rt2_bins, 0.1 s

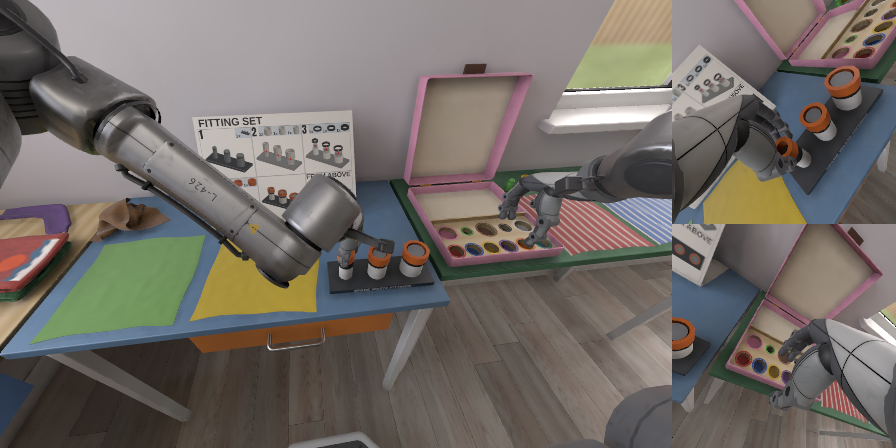R 444 -421 917, 0 0 -100, 99 -17 0, 60, tips 12 13 134, 26 89 135, 7 89 136, -11 44 71. L 478 -87 848, 3 2 -100, -91 41 -2, 28, tips 15 -28 134, 26 -70 135, 6 -74 135, -11 -46 60. Base. Head -8 42. Camera 136 -14 1249, 74 -10 -67, -14 -99 0

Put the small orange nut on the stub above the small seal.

0 128 128 128 128 128 128 107 128 128 128 128 128 128 128 128 128 128 128 128 128 128 128 127 128 113 223 127 128 128 128 128 128 128 128 128 128 128 128 128 128 128 128 128
